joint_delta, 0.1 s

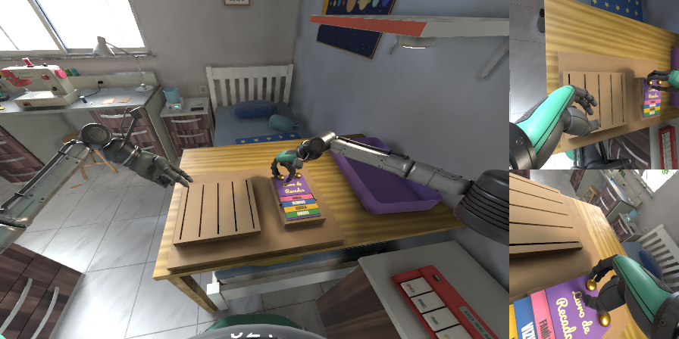R joints 71 43 -82 84 81 -46 -9, 561 -125 85, -1 -1 -100, 67 74 -1, 34, tips 15 22 124, 24 72 125, 6 72 125, -10 40 65, -21 38 58. L joints 31 50 -20 99 88 -87 67, 451 193 188, -38 -81 -45, -67 -9 73, 21, tips 11 -37 124, 21 -80 125, 4 -67 125, -10 -40 66, -22 -39 59. Torso joints 334. Base. Head -2 41. Camera 104 -2 556, 73 -2 -69, -3 -100 0

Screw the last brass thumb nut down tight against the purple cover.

R486448552377682404138499t500500500i500500500m500500500r500500501l500500500 L500500500499500500499500t500500500i499500500r500500500l500500501
